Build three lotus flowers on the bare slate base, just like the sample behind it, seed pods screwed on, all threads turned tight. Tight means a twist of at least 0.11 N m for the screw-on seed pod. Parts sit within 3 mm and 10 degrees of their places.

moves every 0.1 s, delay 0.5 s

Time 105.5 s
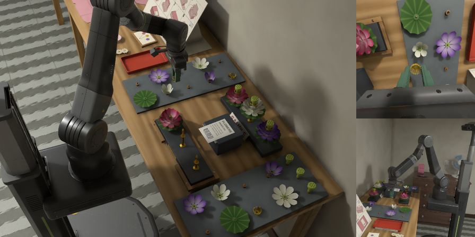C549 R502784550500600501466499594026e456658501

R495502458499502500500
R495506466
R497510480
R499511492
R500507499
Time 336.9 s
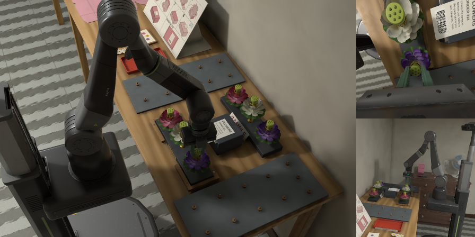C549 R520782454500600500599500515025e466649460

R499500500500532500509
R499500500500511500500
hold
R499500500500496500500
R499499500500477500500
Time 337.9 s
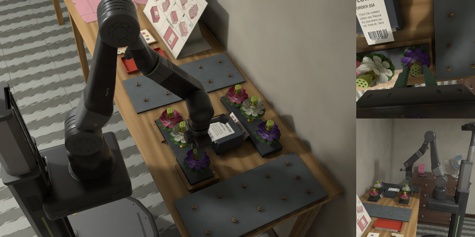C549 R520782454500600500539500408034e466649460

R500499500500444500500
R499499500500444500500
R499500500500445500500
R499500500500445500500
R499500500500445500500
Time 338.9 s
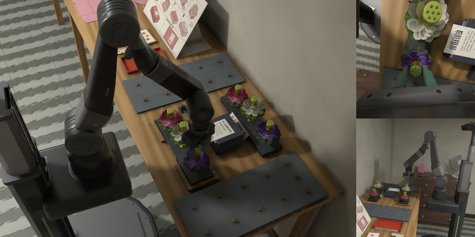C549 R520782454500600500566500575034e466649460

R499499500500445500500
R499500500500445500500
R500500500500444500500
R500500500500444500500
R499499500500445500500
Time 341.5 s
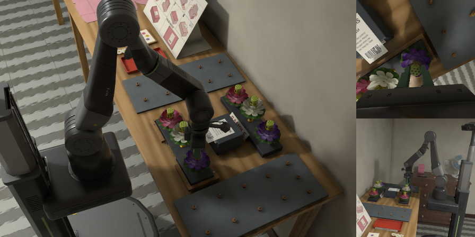C549 R520782454500600500493500400025e466649460

R499498499500557500500
R499498499500558500500
R499498499500558500500
R499498499500558500500
R499498499500558500500
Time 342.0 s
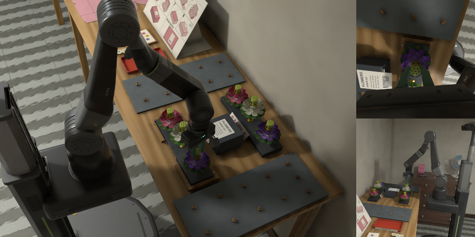C549 R520782454500600500415500447025e466649460

R499498500500558500500
R499499500500554500500
R499499500500534500500
R499499500501513500500
R499499500
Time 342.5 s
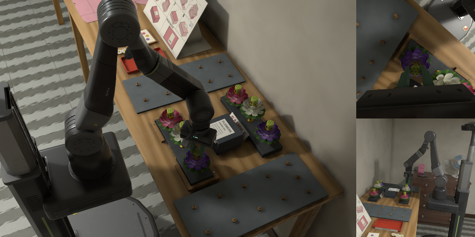C549 R520782454500600500414500551026e466649460

R499499500500501500500
hold
hold
hold
hold
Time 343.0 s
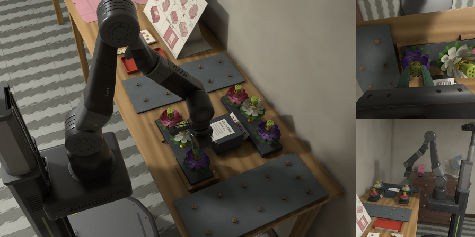C549 R520782454500600500460500592025e466649460

R499500500500502500500
R499501500500505500500
R499501500500508500500
R499501500500513500500
R499502500500527500500
R499502500500541500500
R499502500500547500500
R499502500500548500500
R499502500500549500500
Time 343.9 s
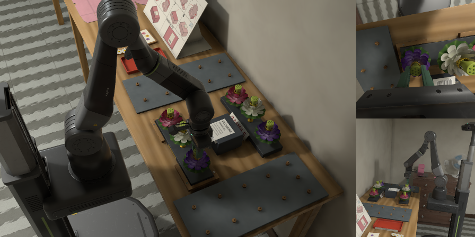C549 R520782454500600500466500594025e466649460

R499502500500549500500
R499502500500549500500
R499502500500549500500
R499502500500548500500
R499502500500545500500
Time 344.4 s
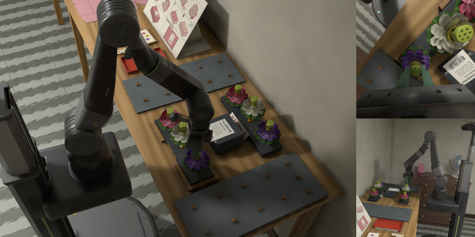C549 R520782454500600500537500593025e466649460

R499502500500528500500
R499502500500510500500
hold
hold
R499501500500502500500
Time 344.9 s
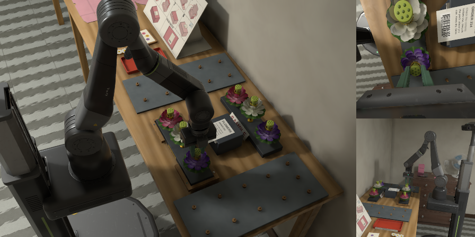C549 R520782454500600500596500527025e466649460

R499500500500505500500
R499499500500508500500
R499499500500513500500
R499499500500529500500
R499499500500541500500
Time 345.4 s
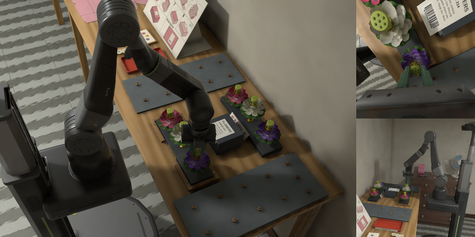C549 R520782454500600500600500503025e466649460

R499499500500530500500
hold
hold
hold
R499499500500501500510
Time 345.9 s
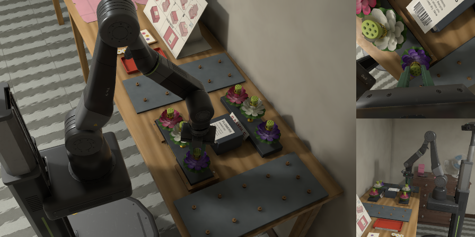C549 R520782454500600500597500477026e466649460

hold
hold
hold
hold
hold
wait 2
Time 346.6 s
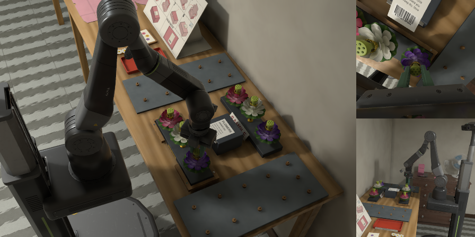C549 R521782454500600500588500452025e466649460

R499492499
R499484499
R496480499
R492480497500500500540
R483476493500500500540
R474473489500500500540
R471475487500500500540
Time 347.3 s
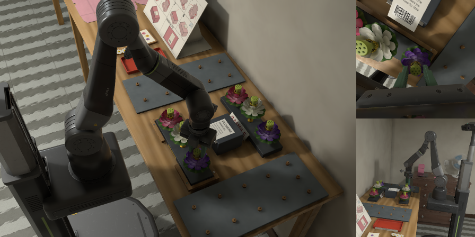C549 R520781454500600500588500452035e464648460

R473480488500500500540
R481487491500500501540
R487493495500500501535
R494498498
hold
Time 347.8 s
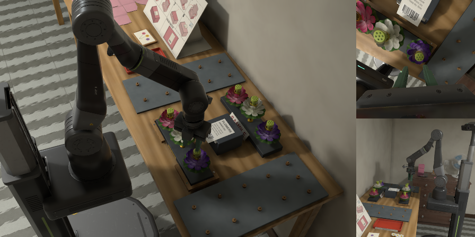C549 R514768451500600500588500452045e448644456

hold
hold
hold
hold
hold
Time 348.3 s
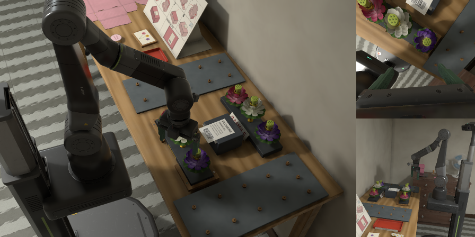C549 R504762447500600500588500452110e435642453

hold
hold
hold
hold
hold
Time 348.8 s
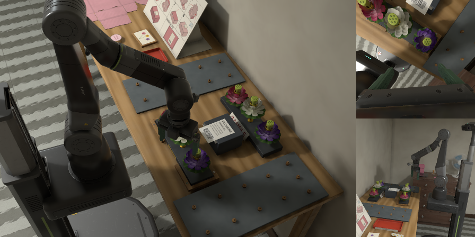C549 R504762447500600500588500452110e435642453

hold
hold
hold
hold
hold
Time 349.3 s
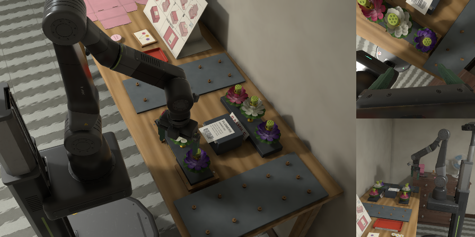C549 R504762447500600500588500452110e435642453

done
